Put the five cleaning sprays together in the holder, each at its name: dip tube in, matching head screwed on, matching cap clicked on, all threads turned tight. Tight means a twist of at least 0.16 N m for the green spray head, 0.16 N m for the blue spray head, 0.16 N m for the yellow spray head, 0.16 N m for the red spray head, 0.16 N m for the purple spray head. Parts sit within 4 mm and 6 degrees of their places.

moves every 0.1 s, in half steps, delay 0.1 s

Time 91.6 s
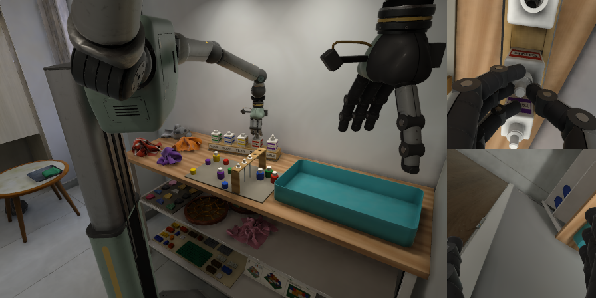C524 R561543345499600501498499600126t500425645i523574647m500574647r477574647e488457327 L544636598499600495540505592012t500514646i523494646m500485648r477493646e486525575

Lt500507499i500491500m500495499r500491500
Lt500508499i500489500r500490500
Lt500504499i500491501m500498499r500492501
Lt500501500m500501500
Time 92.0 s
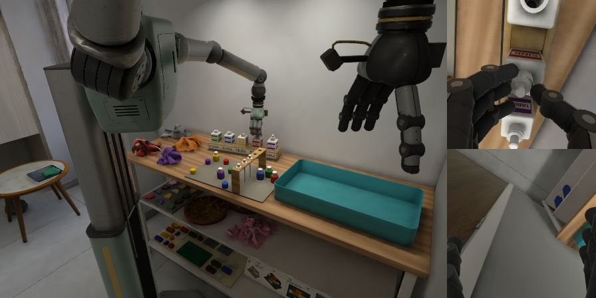C524 R561543345499600501498499600126t500425645i523574647m500574647r477574647e488457327 L544636598499600495540505592022t500521645i523485646m500480647r477484646e486525575

hold
L497496497m500501500r500499500
L497482497i500499500
L496466495
L493462477
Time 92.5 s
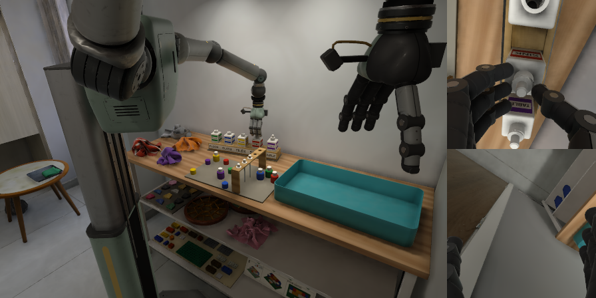C524 R561543345499600501498499600126t500425645i523574647m500574647r477574647e488457327 L544634597499600495540505592021t500520645i523482647m500482647r477482646e484524576

L486466450t500501500i500499500m500499500r500499500
L480476424502500499500
L478484404r500499500
L473490395502500499500e476488510
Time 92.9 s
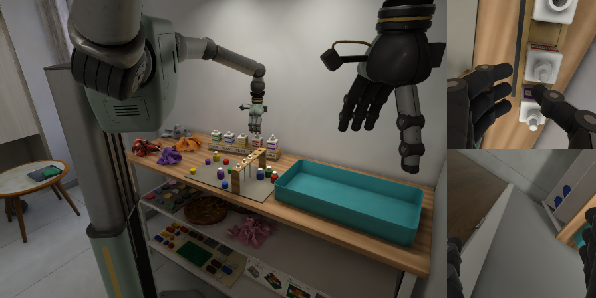C524 R561543345499600501498499600126t500425645i523574647m500574647r477574647e488457327 L542628588499600496540504592021t500520645i523482647m500481647r477482646e478521578

L475494393
L476496392
L475498393500500500500
L473498393502500499500
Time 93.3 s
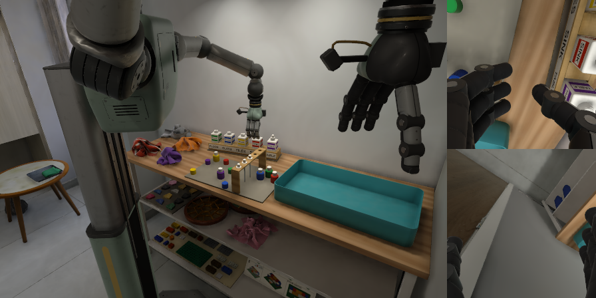C524 R561543345499600501498499600126t500425645i523574647m500574647r477574647e488456327 L536627563500600497540503592022t500521645i523481647m500481647r477481646e473520580

L473498393
L475498395
L476498397500500500500e541504485
L479498408e543498484
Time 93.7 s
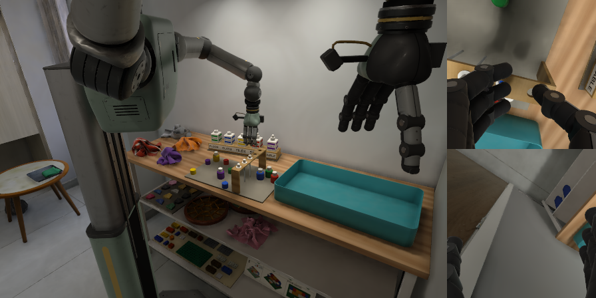C524 R561543345499600501498499600126t500425645i523574647m500574647r477574647e488457327 L531627540500600498540502592022t500521645i523481647m500481647r477481646e478521578

L483500426501500497500e537506484
L487506454e525510488
L490512474e522506489
L494508489e513502494
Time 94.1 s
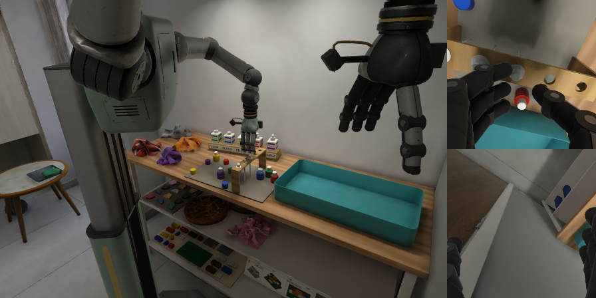C524 R561543344499600501498499600126t500425645i523574647m500574647r477574647e488456327 L528627527501600500540500592022t500521645i523481647m500481647r477481646e483522576

hold
hold
hold
hold
hold
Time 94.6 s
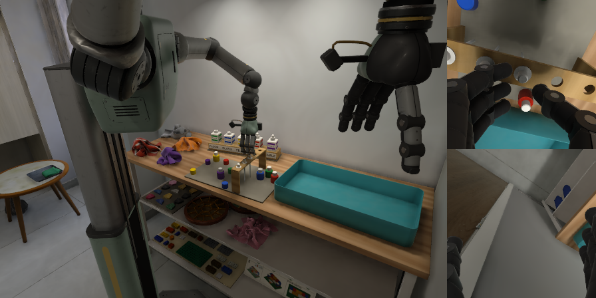C524 R561543344499600501498499600126t500425645i523574647m500574647r477574647e488457327 L528628526501600499540501592022t500521645i523481647m500481647r477481646e484522576

L497514503501500502500
L495530506
L495532504
L496526501
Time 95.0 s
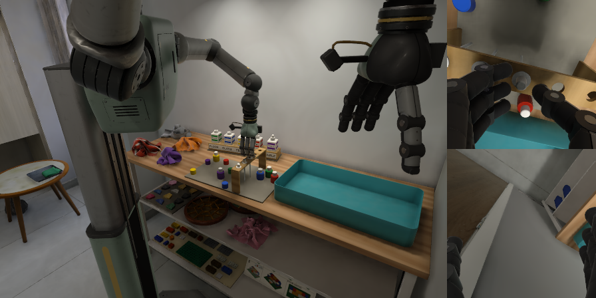C524 R561543344499600501498499600126t500425645i523574647m500574647r477574647e488457327 L527633526500600499540501592022t500521645i523481647m500481647r477481646e486524575

L497514499
L497504499
hold
Lt500498500i500502500m500502500r500501500
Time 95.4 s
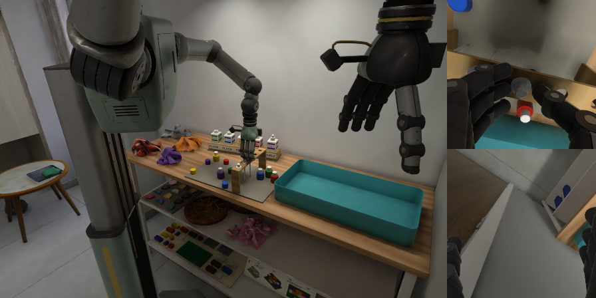C524 R561543344499600501498499600126t500425645i523574647m500574647r477574647e488457327 L527635526500600499540501592022t500521645i523481647m500481647r477481646e486525575

Lt500495500i500505500m500506500r500505500
hold
Lt500494500i500505500m500506500r500505500
Lt500494500i500505500m500506500r500505500
Lt500494500i500505500m500506500r500505500
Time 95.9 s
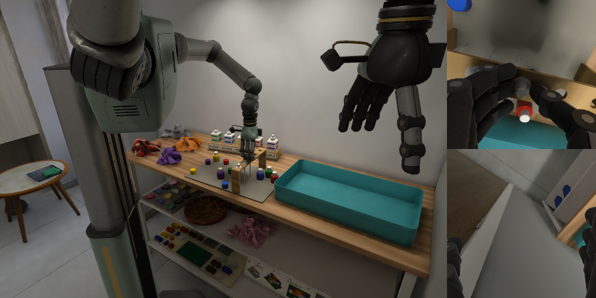C524 R561543344499600501498499600126t500425645i523574647m500574647r477574647e488457327 L527635526500600499540501592013t500517645i523486647m500486647r477486646e486525575

Lt500494500i500505500m500506500r500505500
Lt500500499i500505500m500501499r500505500
Lt500500499i500505500r500505500
Li500505500r500505500
